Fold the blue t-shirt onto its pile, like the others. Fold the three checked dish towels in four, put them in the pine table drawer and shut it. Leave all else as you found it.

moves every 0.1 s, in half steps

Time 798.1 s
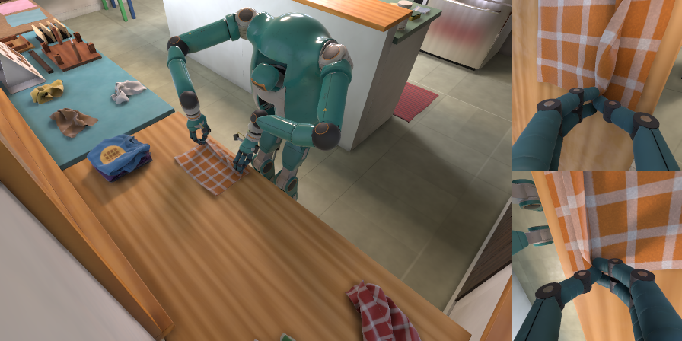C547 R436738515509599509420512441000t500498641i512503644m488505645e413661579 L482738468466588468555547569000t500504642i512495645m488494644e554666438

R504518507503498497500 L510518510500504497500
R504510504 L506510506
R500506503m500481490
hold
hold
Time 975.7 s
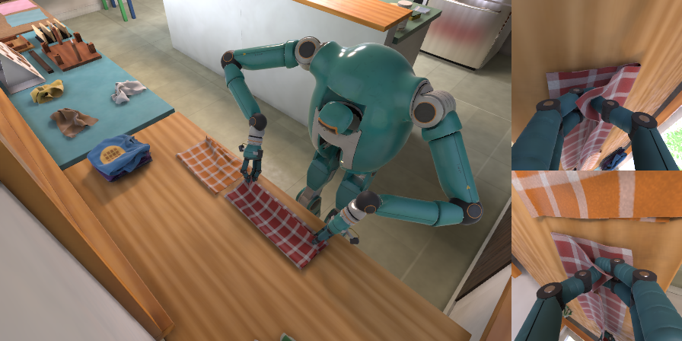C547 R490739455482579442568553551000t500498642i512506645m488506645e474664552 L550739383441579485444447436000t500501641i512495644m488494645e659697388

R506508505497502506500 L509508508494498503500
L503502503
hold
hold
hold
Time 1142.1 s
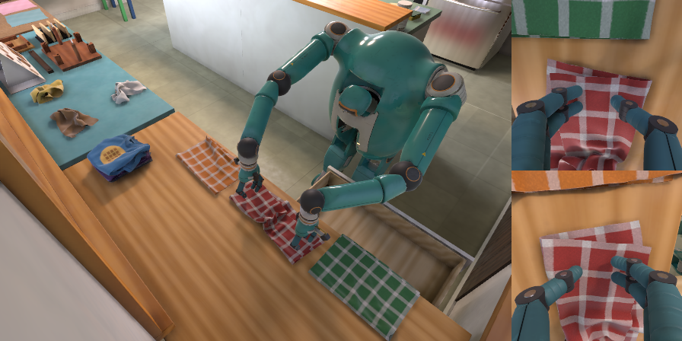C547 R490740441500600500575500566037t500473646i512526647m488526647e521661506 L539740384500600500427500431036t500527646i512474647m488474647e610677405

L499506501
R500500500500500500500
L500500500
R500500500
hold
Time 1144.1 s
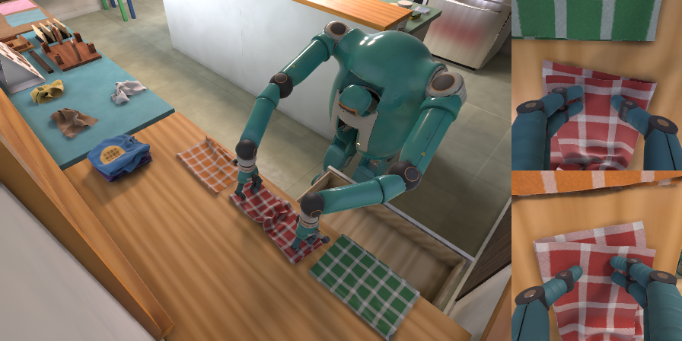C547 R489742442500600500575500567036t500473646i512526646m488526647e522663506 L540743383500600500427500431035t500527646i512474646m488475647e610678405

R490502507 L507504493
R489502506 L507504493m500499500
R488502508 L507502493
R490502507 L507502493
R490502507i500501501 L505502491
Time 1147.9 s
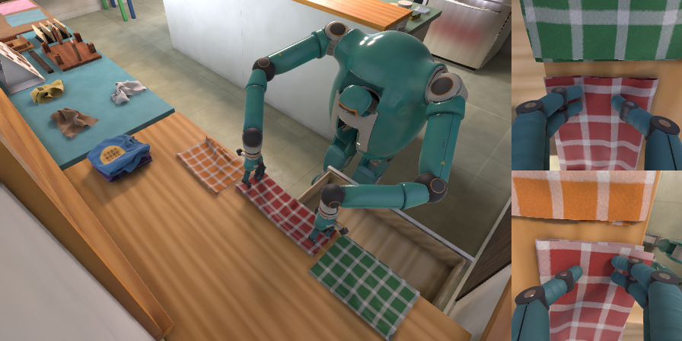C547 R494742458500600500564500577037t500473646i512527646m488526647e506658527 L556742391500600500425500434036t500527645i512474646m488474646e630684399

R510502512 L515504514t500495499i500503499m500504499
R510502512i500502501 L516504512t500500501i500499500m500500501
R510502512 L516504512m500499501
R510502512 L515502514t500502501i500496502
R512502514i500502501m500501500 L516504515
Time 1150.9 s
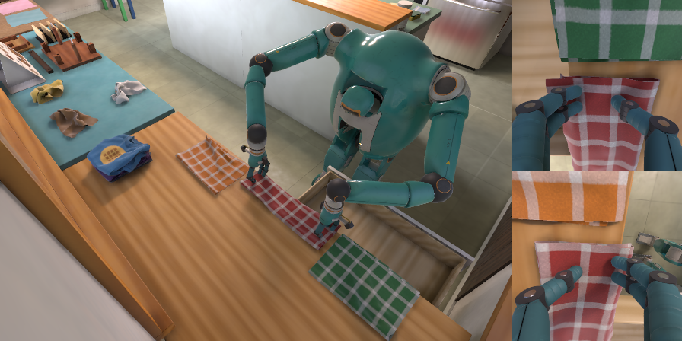C547 R498742463500600500564499577037t500473646i512527647m488527647e504656531 L561742396501600500425501434037t500527646i512473647m488474646e635685400

R473502533499508501500i500501501 L458502517500508500500 B495504519
R473502535500508500500 L453502518499508501500i500497501 B495504520
R471504539500508500500 L450502520499508501500 B495504521
R470504539500508500500 L450502519500510500500 B495504522
R470504538500508500500 L451502520500510500500i500498501 B496504522
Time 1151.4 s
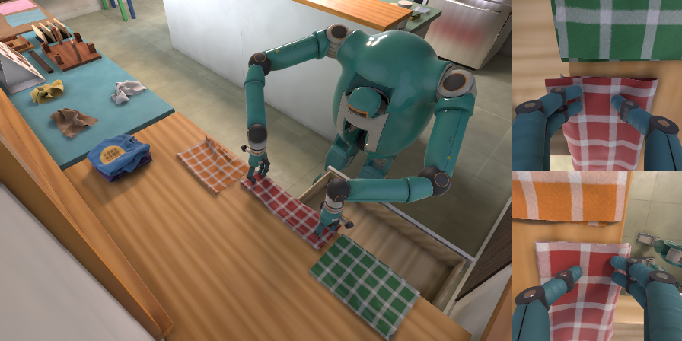C547 R498742463500600501564500577037t500473646i512526647m488527647e503655531 L561742397501600500425501434037t500528646i512472647m488474646e635683405

R471504536499508498500 L452502518498508501500 B496504521
R471504534499508498500 L456502516498508501500i500499501 B496504520
R474504531500508500500i500501500 L460502514500508500500 B496504518
R477504526498506501500 L464502513500506500500 B496504516
R483504521498506501500 L472502509498504501500i500501500 B497503513
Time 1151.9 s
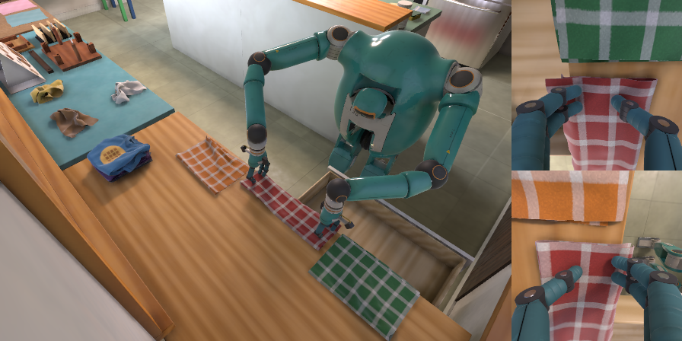C547 R498742463500600500563500577037t500473646i512527647m488527647e502654531 L562742396501600500425501434037t500528646i512473647m488474646e634681410

R488502514 L479502506498504501500 B498502510
R490502510500502500500 L486502505 B499501506
L492502503
Ri500499500 L497502500
hold
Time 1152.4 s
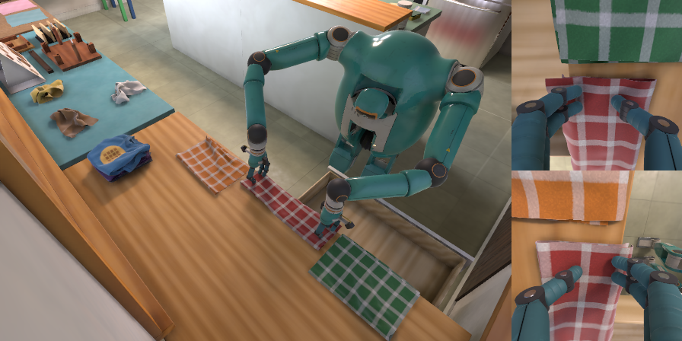C547 R498742463500600500563500577037t500473646i512527647m488527647e502654530 L562742396501600500425500434037t500528646i512473647m488474646e634680411

Li500501500
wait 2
R500500500i500499500 L500500500i500501499
Li500502499
Ri500499500
Ri500499500 Li500501500
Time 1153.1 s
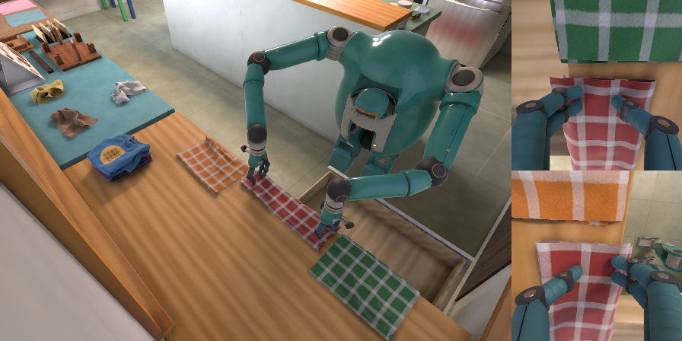C547 R498742463500600500563500577037t500473646i512527647m488527647e502654530 L561742396500600500425500434036t500528646i512475646m488474646e634680411

Li500499500
Li500499500
hold
hold
R498450497498494501500 L500448507495500506500
R495416496497488502500 L504416516491502511500
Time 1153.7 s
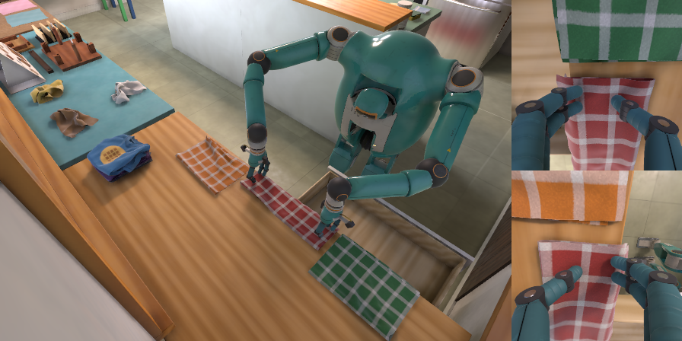C547 R498742463500600500563500578037t500473646i512526647m488527647e501652531 L562741396500600500425500434036t500528646i512474646m488474646e635680409

R495432496498480501500 L508432521490514510500
R498478501502476499500 L508476529490524503500
R496492495500472500500 L504490526488530501500
R495490496500472500500 L501488526488532504500
R496492498501472502500 L501490526488530504500
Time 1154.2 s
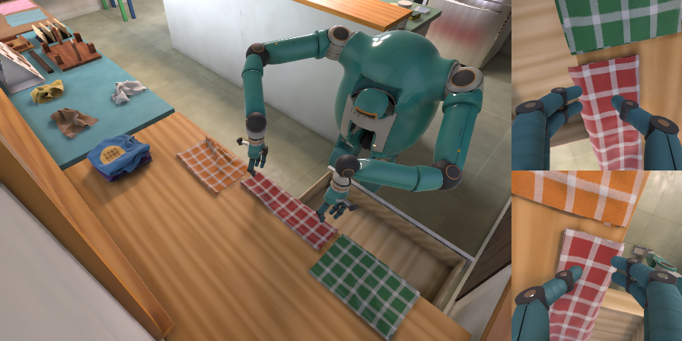C547 R497729462500600499543501590037t500473646i512526647m488527647e501647533 L563728403491599488413487452036t500528646i512474646m488474646e641678406

R495492496501472502500 L501492529488530504500i500499500m500499500
R495494496500472500500 L501492529488530504500
R495494496500472500500 L501494529490530503500
R495496496500472500500 L499496530490530503500
R495496494500472500500 L498494531488530504500t500501500
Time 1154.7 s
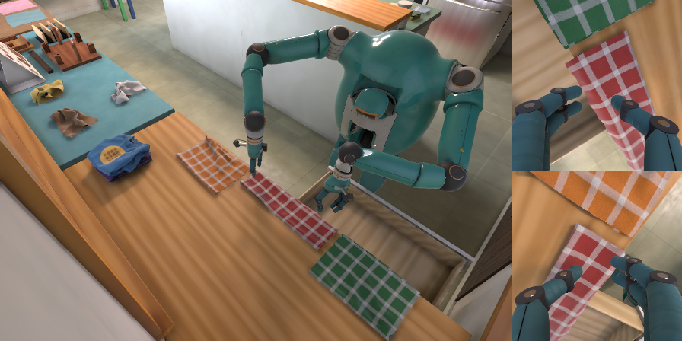C547 R496727461499600499518501598037t500473646i512526647m488527647e501646532 L562726411484597481404480480037t500528646i512473646m488473646e644677404

R495496494500472500500 L498496531488530504500
R494496495498472501500 L497496530488532504500
R495498496498472501500 L495498528488532504500
R495498496500472500500 L495498528488530504500i500499500m500499500
R495500496500472500500 L495500528490530503500e503504500
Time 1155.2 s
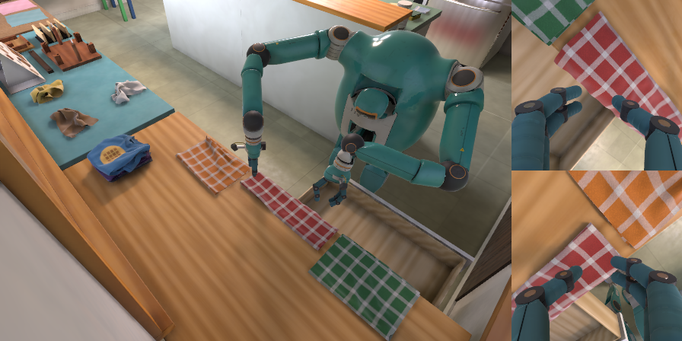C547 R494726460499600499491501600037t500473646i512526647m488527647e501646531 L561725419474593476404476511038t500528646i512473646m488473647e644676404

R495500496500472500500 L494500526490530503500
R495500496501472502500 L493500527489530505500
R495498496501472502500 L493498525488530504500t500501500
R495500496500474500500 L493500525486530501500
R495500496500476500500 L490502524483528500500
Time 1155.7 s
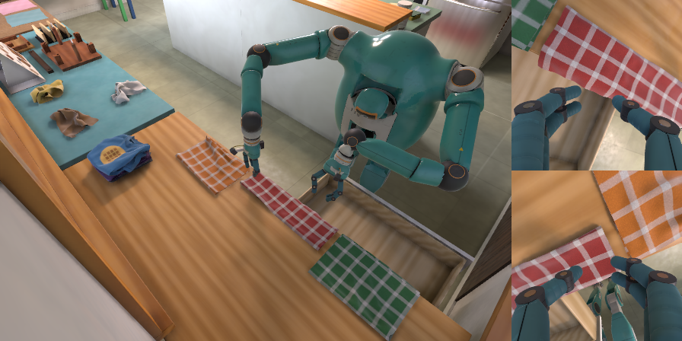C547 R493725458499600499465500594037t500473646i512526647m488527647e501646530 L559724426464590474412477541039t500529646i512472646m488472647e644676404

R496502498500476500500 L489504525482528498500
R496500498500474500500 L490502524480528497500i500499500m500499500
R495500496500474500500 L490502524480530497500
R495500496500476500500 L489504525482530498500
R496500498500476500500 L489504525482528498500
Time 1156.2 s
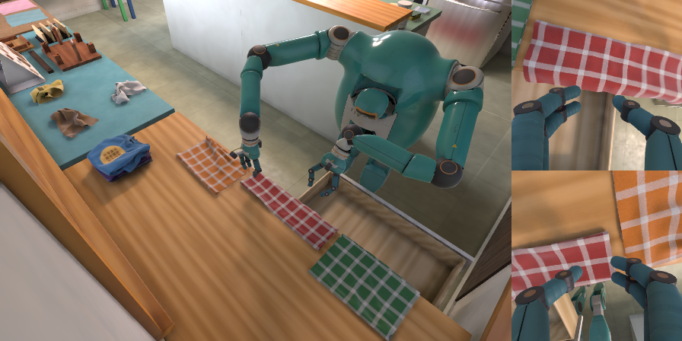C547 R491726458499600499444500583037t500473646i512526647m488527647e502647529 L556725432458585469426488566040t500529646i512471646m488472647e639674405

R496500498500476500500 L489504525482528498500t500501500m500499500
R493500497498474501500 L488504524482528498500
R493500497498474501500 L488504524482528498500
R493500497500476500500 L488506524480528497500
R496500498500476500500 L486506525480528497500t500501500i500499500
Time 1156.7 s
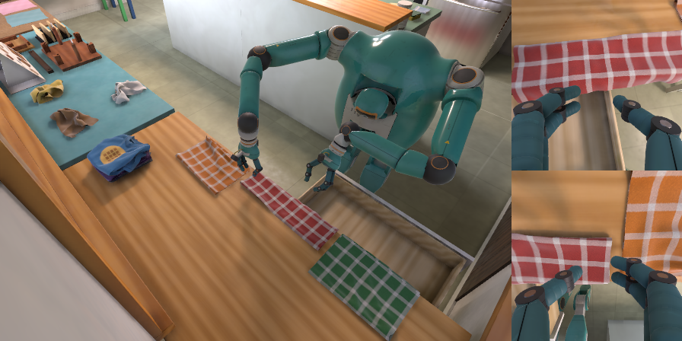C547 R490726457499600499426500568037t500473646i512526647m488527647e502647528 L552726439451580466446503584042t500530646i512471646m488471647e633671407

R496500498500476500500 L486506525482530498500
R493500497501474502500 L486506522482530498500
R495500496501474502500 L488506524482528498500
R496500498500476500500 L486506525482528498500m500499500
R496500498500476500500 L485506523482528498500
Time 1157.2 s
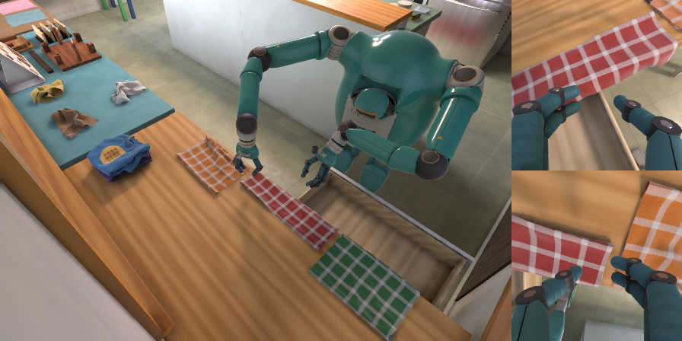C547 R489725456499600499412500548037t500473646i512526647m488527647e502648527 L548728445443575466471520594043t500531646i512471646m488471647e628669409

R494500499500474500500 L485506523480528497500
R496500498500474500500 L485506523480528497500
R496500498500476500500 L485506523482530498500t500501500i500499500
R496502498498476501500 L485508523483530497500
R496500498498476501500 L486508522482528498500
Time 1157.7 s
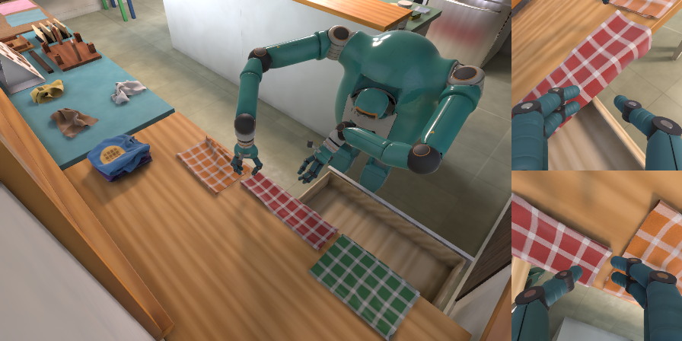C547 R487726456499600499404499526037t500473646i512526647m488527647e502648527 L544729452436571470498537593044t500531646i512470646m488470647e622666412

R496500498500474500500e501494494 L488508524479524498500
R496502498500472500500 L485508523479522498500
R496502498500472500500 L483508524479522498500
R497502500500472500500 L485510523476522498500i500499500m500499500
R497502500500472500500 L485510523476522498500
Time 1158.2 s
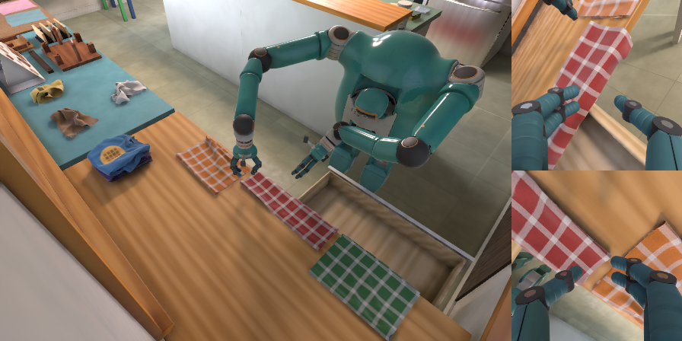C547 R486726455500600499400500501037t500473646i512526647m488527647e503648526 L539732458431566470518555581045t500532646i512470646m488470647e615664417

R496502501501472502500 L485510523479520498500e467482529
R497502500501472502500 L485512523479520498500e460470534
R496502498500472500500 L485512523476522498500t500501500m500499500e458466540
R496504498500472500500 L483514524476522498500e460468544
R499506498500472500500 L484514522479520498500e463470544
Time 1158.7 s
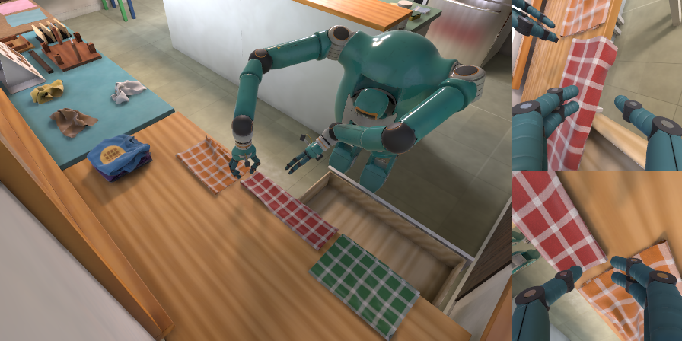C547 R485726455499600499403499477037t500473646i512526647m488527647e503649525 L535734464427562471532569564046t500532646i512469646m488469647e605657427

R499506498500472500500 L484514522478520496500e467474546
R497506500498472501500 L485514523476522498500i500499500e468480548
R496504498498472501500 L482514523477522499500e471482548
R497506500500472500500 L483516524478522496500e473486549
R499504498500472500500 L483516524478520496500e477488551
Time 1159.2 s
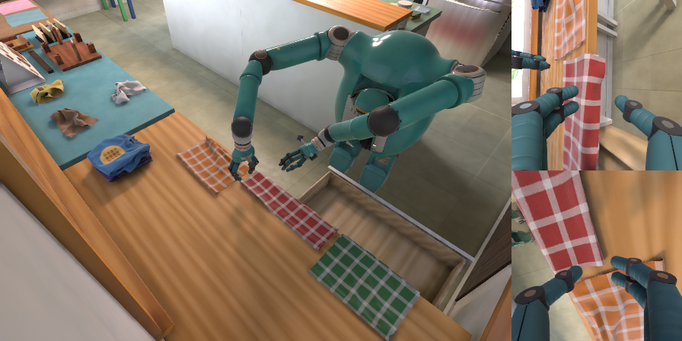C547 R485728455499600499414499450037t500473646i512526647m488527647e503650525 L530739471422557474546581538047t500532646i512468646m488469647e596651440

R499504498500472500500 L482516523477520499500t500501500e480492551
R497506500500472500500 L482516523477522499500e483494549
R497506500500474500500 L484516522479520498500e486498542
L489508513486512498500e491498526
R500500500501496502500 L498502504e497498510
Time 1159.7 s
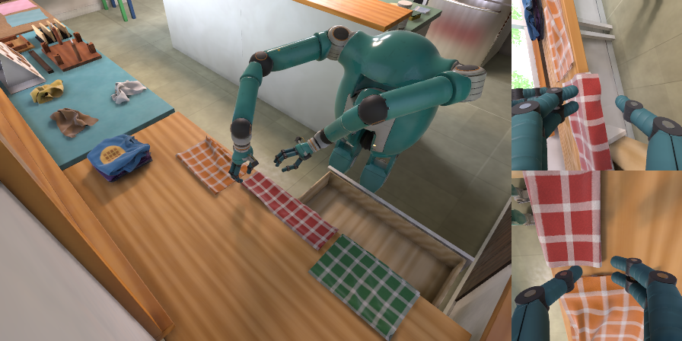C547 R484729455500600499427499432037t500473646i512526647m488527647e503651524 L525743477419553477551585514047t500533646i512468646m488469647e592650452

hold
R502500499500500500500
R500502500
hold
L499502498
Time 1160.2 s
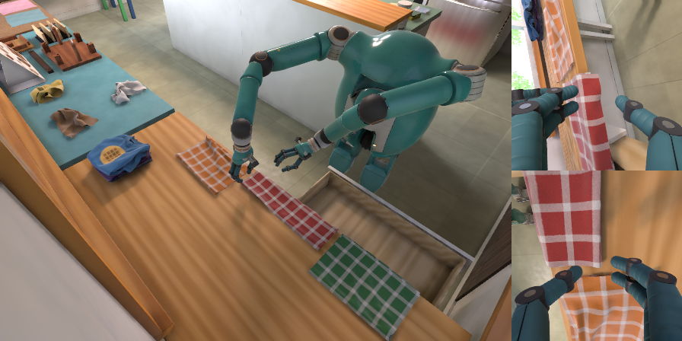C547 R484729454499600499427499431037t500473646i512526647m488527647e503651524 L526743477419553477552585513047t500533646i512468646m488469647e592650452

hold
L499502498
hold
hold
hold
R508514497
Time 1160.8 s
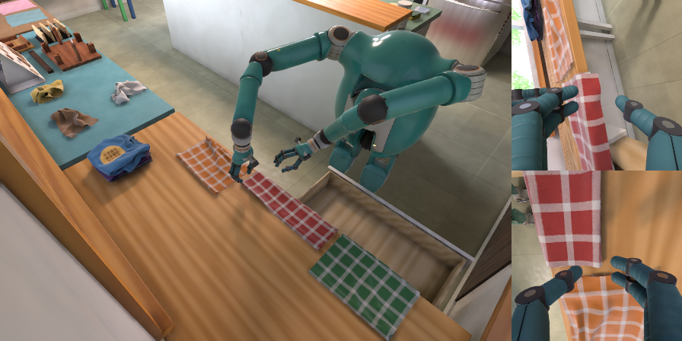C547 R484729454499600499427499431037t500473646i512526647m488527647e503651524 L525743477419553477552585514047t500533646i512468646m488469647e592651452

R513530493
R513536493
R509530496502500499500
R504526499
R500526500
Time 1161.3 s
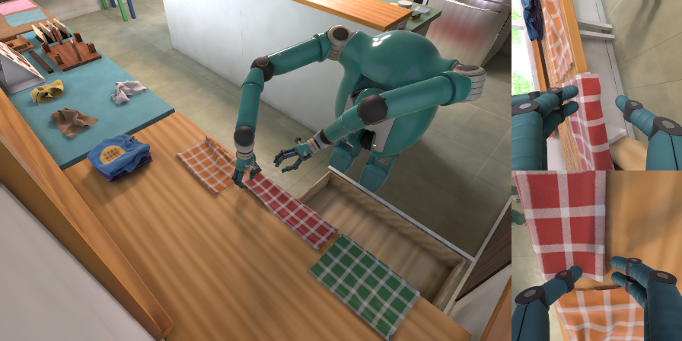C547 R487737453500600500427500431037t500473646i512526647m488527647e505655521 L525743477419553477552585514047t500533646i512468646m488469647e592651452

R500524500
R500520500
hold
hold
R500500500
hold
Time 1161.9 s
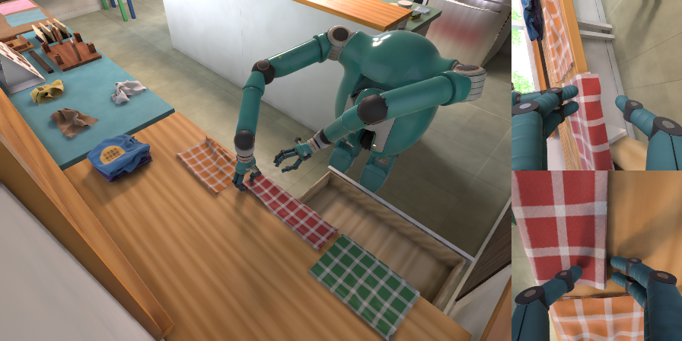C547 R487741453500600500427500431037t500473646i512526647m488527647e506657521 L525743477419553477552585513047t500533646i512468646m488469647e592651452

hold
R500502500
R500504500
R500506500
R500506500
R500506500
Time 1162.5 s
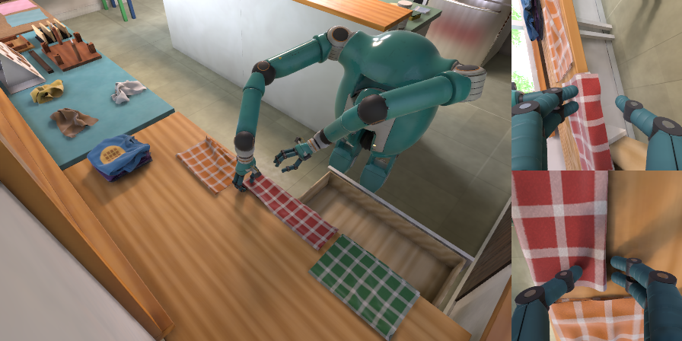C547 R487742453500600500427500431037t500473646i512526647m488527647e506658520 L525743477419553477552585514047t500533646i512468646m488469647e592651452

R500506500
R500506500
Rt500502500i500498500m500497500
Rt500506498i500495499m500495499
R501506502t500502500i500498500m500498500
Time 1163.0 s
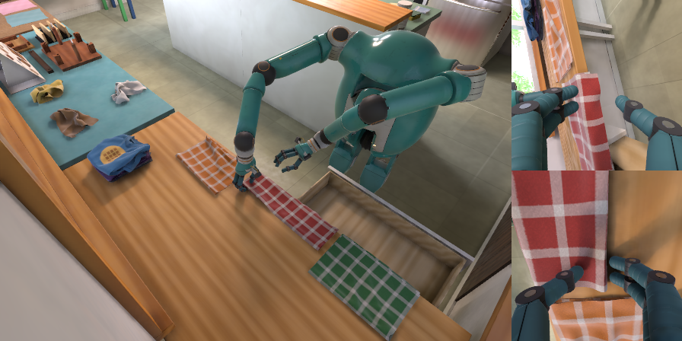C547 R487743453500600500427500431031t500475645i512523646m488524646e506658520 L525743477419553477552585514047t500533646i512468646m488469647e592651452

Rt500508499i500494499m500495499
Rt500514496i500490497m500490497
Rt500522491i500483494m500483494
R500502500t500522491i500482494m500482494
R501500502t500514494
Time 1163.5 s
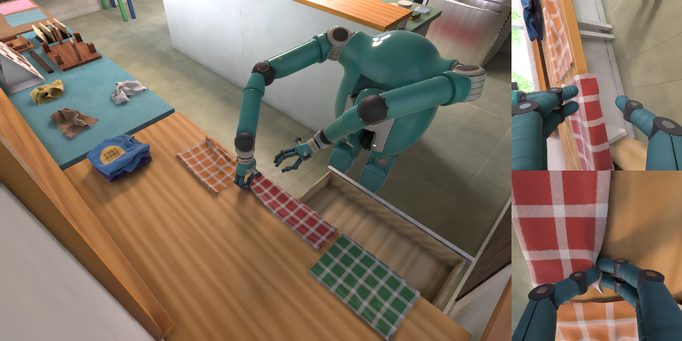C547 R487743454500600500427500431000t500496638i512508642m488509642e506659520 L525743477419553477552585514047t500533646i512468646m488469647e592651452

R501500502t500486508i500509505m500508505
R501504502t500491506i500505504m500506504
R501506502t500498502i500500501m500500501
R502510503t500509497i500492497m500492498
R504510505t500511496i500490497m500490497
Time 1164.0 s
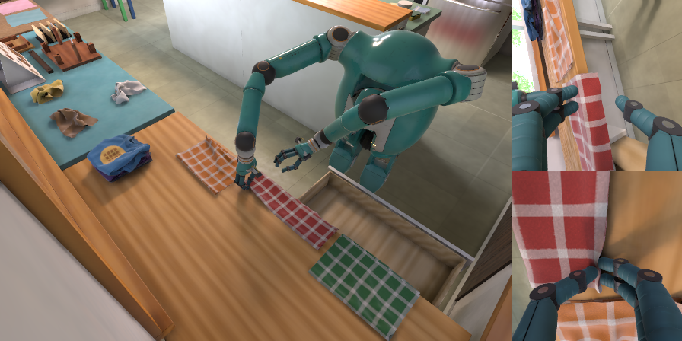C547 R487743454500600500427500431000t500494641i512508644m488509644e506658521 L525743477419553477552585514047t500533646i512468646m488469647e592651452

R502506503t500516492i500486494m500486494
R502504503t500517491i500485494m500485494
Rt500518490i500484493m500484493
R502506503t500518489i500483492
Rt500519489m500483492
R504506505
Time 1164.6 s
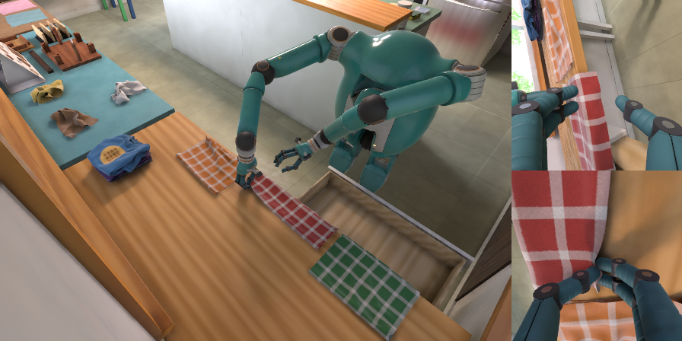C547 R488743454499600500427499431000t500496641i512507644m488507644e506658521 L525743477419553477552585514047t500533646i512468646m488469647e592651452

hold
Ri500482492
hold
Ri500482491
R502506503t500519488m500482492
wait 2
L490506500500500503500t500502500i500497500m500497500e498506511
L483514500499498506500t500504500i500496500m500495500e498514521
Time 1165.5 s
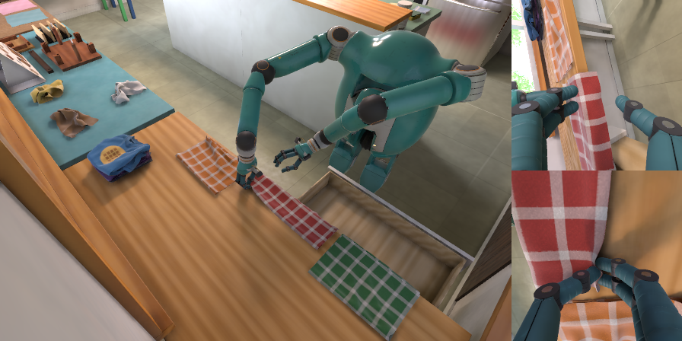C547 R488743454499600500427499431000t500496641i512507644m488507644e505658522 L525743477418553477551585513048t500533646i512468646m488468647e592651453

L480516500499496506500t500504500i500496500e496518522
L482514498499496506500t500504500i500496500m500496500e500520520
L480514497499496506500t500504500i500496500m500496500e500520517
L480512497499496506500t500504500i500496500m500496500e500520517
L482512498499498506500t500504500i500496500m500496500e502520516
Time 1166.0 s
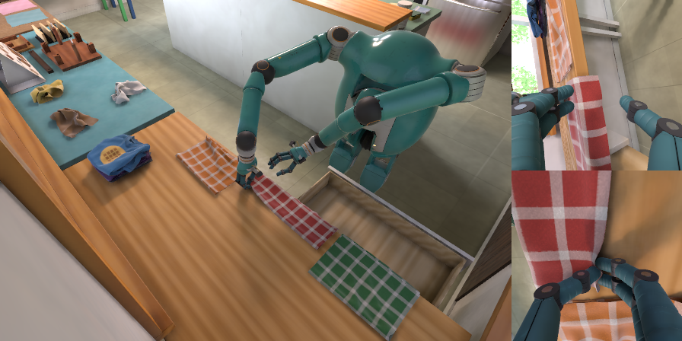C547 R488743454499600500427499431000t500496641i512507644m488507644e505658522 L519747476416548473546588515060t500539646i512462646m488462647e591657458

L480508497499498506500t500504500i500496500m500496500
L480506497499496506500i500496500m500496500
L482506496499496506500t500502500
L481502494
L481502494t500501500
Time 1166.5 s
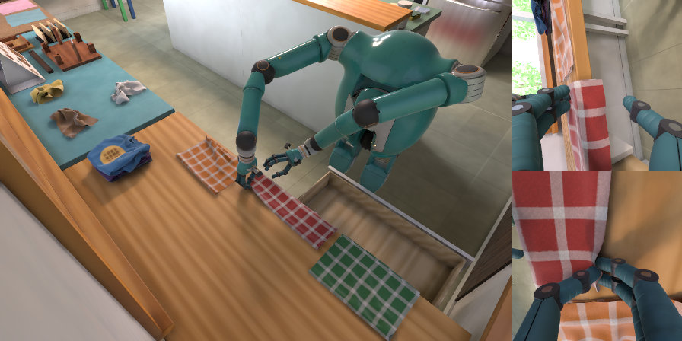C547 R488743454499600500427499431000t500496641i512506644m488507644e505658522 L514749475415544471541590515069t500543646i512457646m488457647e592661461

L481500494
L481500494
L480500492
L481502491
L481502491
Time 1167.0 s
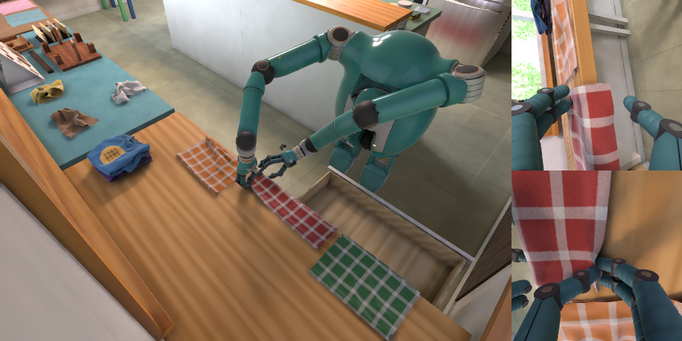C547 R488743454499600500427499431000t500496641i512506644m488507644e505658522 L509749473415544471541590515069t500544646i512457646m488457647e592663462

L480500492
L480500490
L480500490
L480500490
L481500491
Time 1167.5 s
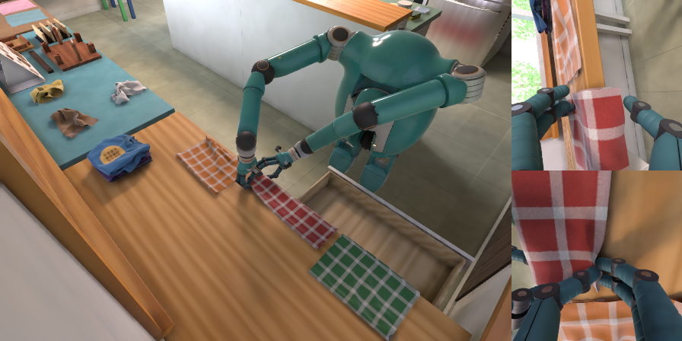C547 R488743454499600500427499431000t500496641i512507644m488507644e505658522 L504749470415544470541590515069t500544646i512457646m488457647e593665462

L488500494
hold
hold
L500496500t500499500i500501500m500501500
L503492500t500494500i500504500m500504500
